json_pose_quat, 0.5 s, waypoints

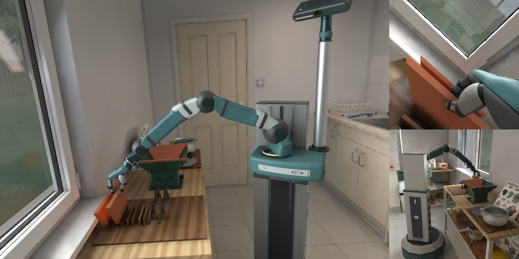R 445 -624 149, 4 -3 -100, 48 -88 5, 6, tips 16 36 124, 21 56 125, 5 57 125. Base. Camera 1157 203 668, -85 -48 -23, -48 88 -6
{"arm": {"position": [0.445, -0.624, 0.149], "rotation": [0.020, 0.968, 0.249, 0.017], "gripper": 0.006, "thumb": [0.016, 0.036, 0.124], "index": [0.021, 0.056, 0.125], "middle": [0.005, 0.057, 0.125]}, "base": [0.000, 0.000, 0.000]}

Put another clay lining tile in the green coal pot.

{"arm": {"position": [0.427, -0.622, 0.271], "rotation": [0.008, 0.977, 0.212, 0.034], "gripper": 0.000, "thumb": [0.018, 0.065, 0.111], "index": [0.020, 0.040, 0.118], "middle": [0.005, 0.045, 0.119]}}
